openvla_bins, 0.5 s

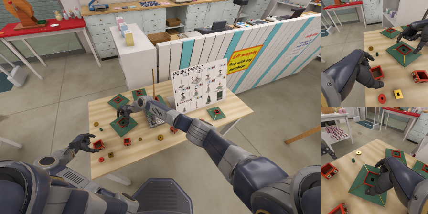R -239 81 732, -35 81 46, -71 -55 43, 55, tips 15 -1 125, 15 94 125, 6 44 74, -10 40 66, -22 39 60. L -356 196 633, 43 33 84, 52 67 -53, 53, tips 15 0 124, 15 -93 126, 6 -44 74, -10 -40 66, -22 -39 60. Base. Camera 680, 0 -62 -79

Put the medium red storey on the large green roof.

128 138 141 129 128 128 100 128 133 128 128 121 128 128 128 127 128 128 128 128 128 127 128 128 128 128 128 128 143 128 128 128 128 128 128 128 128 128 128 128 128 128 128 128 128 128 128
